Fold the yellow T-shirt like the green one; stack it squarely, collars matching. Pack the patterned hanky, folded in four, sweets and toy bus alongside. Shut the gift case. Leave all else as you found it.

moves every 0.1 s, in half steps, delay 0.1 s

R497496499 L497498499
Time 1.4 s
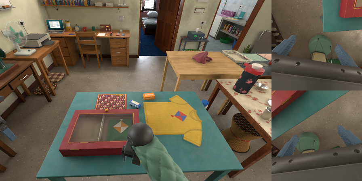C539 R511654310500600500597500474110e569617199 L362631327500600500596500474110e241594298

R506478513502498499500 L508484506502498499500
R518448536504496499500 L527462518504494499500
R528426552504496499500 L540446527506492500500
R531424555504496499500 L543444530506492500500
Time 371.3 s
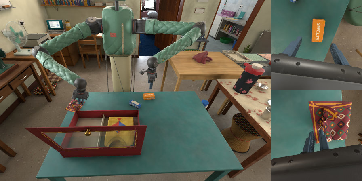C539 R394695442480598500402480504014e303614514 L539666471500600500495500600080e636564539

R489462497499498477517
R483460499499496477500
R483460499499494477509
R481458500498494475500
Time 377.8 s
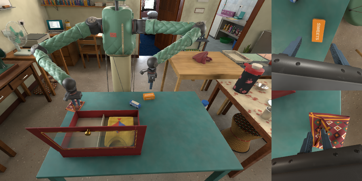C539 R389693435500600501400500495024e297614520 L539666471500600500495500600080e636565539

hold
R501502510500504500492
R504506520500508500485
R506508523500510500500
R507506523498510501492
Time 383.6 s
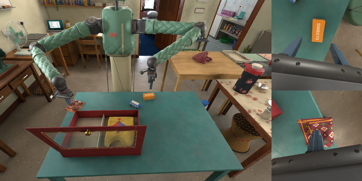C539 R373689432507600499403507525000e290611530 L539666471500600500495500600080e636565539

R489532499
R501542502
R503540501
R501530502
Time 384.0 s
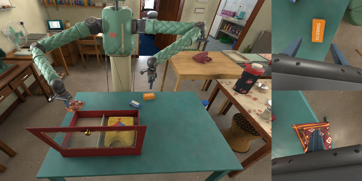C539 R372696432508600498404508526000e290613530 L539666471500600500495500600080e636565539

R499518503e512508486
R501510504
R501508502
R501510502
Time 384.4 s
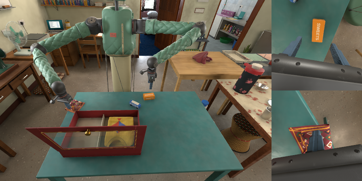C539 R372700432508600498404508526000e291614530 L539666471500600500495500600080e636565539

R501510502500502500510
R504506501500500500508
R506500500500500500512
R508496499
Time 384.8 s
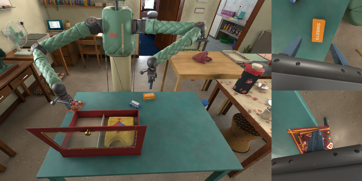C539 R372702432508600498404508526006e291615529 L539666471500600500495500600080e636565539

R509496501500500500512
R509496501
R508496499500500500506
R508498499
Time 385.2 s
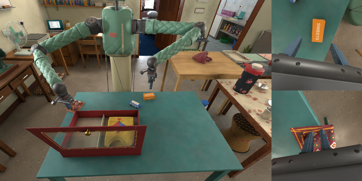C539 R374702431508600499404508526024e292616528 L539666471500600500495500600080e636565539

R506498500500500500506
R506496500
R506496500500500500506
R506496500
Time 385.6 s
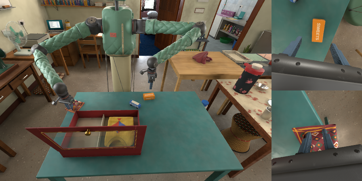C539 R375702431508600499404508526036e293616528 L539666471500600500495500600080e636565539

R506498500498500501506
R508496499
R508496499500500500506
R508498499
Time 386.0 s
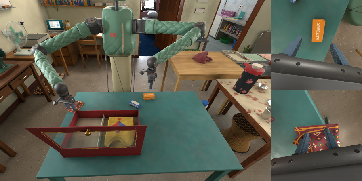C539 R377702431508600498404508526048e293616527 L539666471500600500495500600080e636565539

R506498500500500500506
R506496500
R508496499500500500506
R508496499
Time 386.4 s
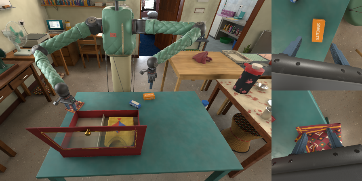C539 R378702430507600499404508526060e294617526 L539666471500600500495500600080e636565539

R508498499500500500506
R506498500
R508496499499500498506
R508496499
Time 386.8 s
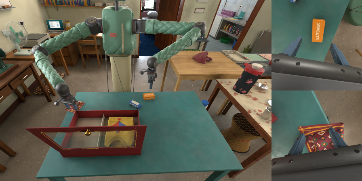C539 R379702430507600499404507526072e295617525 L539666471500600500495500600080e636565539

R506498500
hold
hold
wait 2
R501498502499500504500
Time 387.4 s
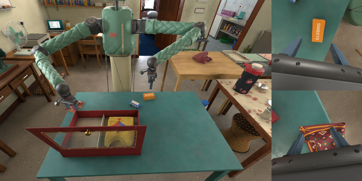C539 R380702430508600499404508526072e295617524 L539666471500600500495500600080e636565539

R503500501501500508500
R503500501501500510500
R501500502501500510500
R501500504500494506500
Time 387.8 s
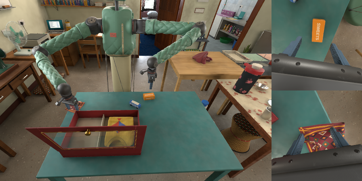C539 R381702430502600499404502526072e297618523 L539666471500600500495500600080e636565539

R502498506501488502500
R500496506500486500500
R498496507500486500500
R498498507500486500500
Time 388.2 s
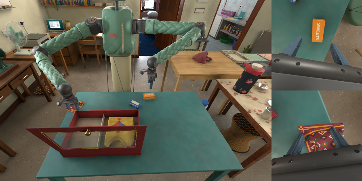C539 R381702430500600500402501518072e297617522 L539666471500600500495500600080e636565539

R500498506500486500500
R500498506500488500500
R500498506500488500500
R500496506500486500500
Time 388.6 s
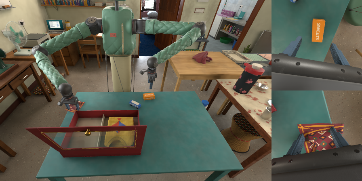C539 R380702431500600500400501509072e297617523 L539666471500600500495500600080e636565539

R500496506500486500500
R500498506500486500500
R498496507500488500500
R499488504499492498500
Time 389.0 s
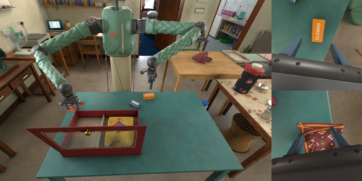C539 R381702432501600500400501499072e296616523 L539666471500600500495500600080e636565539

R499478503499498496500
R499474503500500494500
R499474503500500494500
R501482502
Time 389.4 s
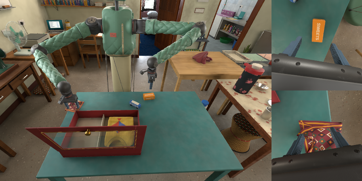C539 R380698433504600500400504497072e294615525 L539666471500600500495500600080e636565539

hold
hold
hold
R490486509501502489500
R478476518502504480503
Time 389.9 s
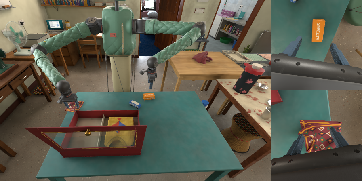C539 R380697433505600500400505497072e293614526 L539666471500600500495500600080e636565539

R471470522501506477500
R474472523501506477504
R471470522503506476500
R471472520503504476500
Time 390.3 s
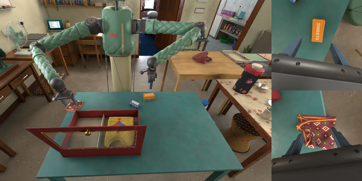C539 R375693436520598500402520501076e287612534 L539666471500600500495500600080e636565539

R470486518504504473500
R468502517503504470500
R465508516502504468500
R463508516502502468504
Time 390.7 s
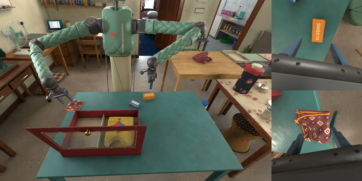C539 R368691440541591502409541505076e280610545 L539666471500600500495500600080e636565539

R463506514502502468500
R466506513503504470500
R480502509503502482500e499504504
R495498504500500494500
